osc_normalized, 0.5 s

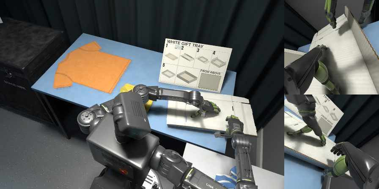R 444 -417 859, 35 9 -93, 90 22 37, 69, tips 16 6 125, 21 90 125, 4 89 125, -12 90 122, -27 92 108. L 502 -281 795, 1 1 -100, -65 76 0, 96, tips 13 37 105, 19 -132 106, 5 -147 105, -13 -131 104, -31 -125 83. Base. Camera -324 -269 1892, 56 29 -78, 48 -88 1

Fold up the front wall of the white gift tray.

[-0.019, -0.003, -0.002, 0.000, 0.000, 0.000, -0.45, -0.007, -0.006, -0.001, 0.000, 0.000, 0.000, 0.000, 0.000, 0.000, 0.000, 0.000, 0.000, 0.000, 0.000, 0.000, 0.000, 0.000, 0.000, 0.000, 0.000, 0.000, -1.00, 0.000, 0.000, 0.000, 0.000, 0.000, 0.000, 0.000, 0.000, 0.000, 0.000, 0.000, 0.000, 0.000, 0.000, 0.000, 0.000, 0.000, 0.000]
